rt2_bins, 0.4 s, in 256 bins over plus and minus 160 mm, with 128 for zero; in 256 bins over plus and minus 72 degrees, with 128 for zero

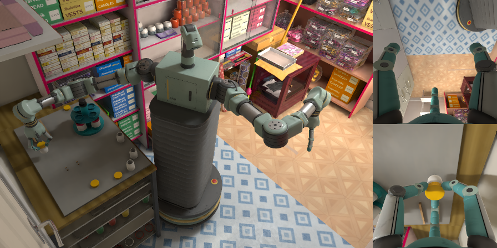R 503 -601 108, 0 0 -100, 49 -87 0, 33, tips 0 -24 145, 21 11 144, -23 13 145. L 49 607 245, 0 0 -100, 0 -100 0, 142, tips 0 82 147, 71 -41 147, -71 -41 147. Base. Camera 1168 437 1270, -67 -25 -70, -38 93 3

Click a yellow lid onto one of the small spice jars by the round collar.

0 128 128 128 128 128 128 223 128 128 128 128 128 128 128 128 128 128 128 128 128 128 128 0 128 128 128 128 128 128 128 128 128 136 139 106
